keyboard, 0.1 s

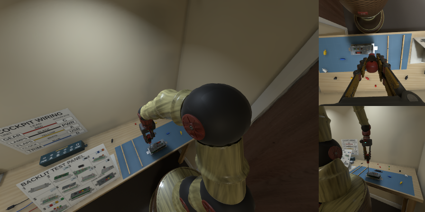R -72 708 378, 0 100 0, -87 0 -48, 31. Base. Camera 1777, 0 71 71, 100 0 0

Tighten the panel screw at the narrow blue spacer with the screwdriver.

> s1 q12 x9
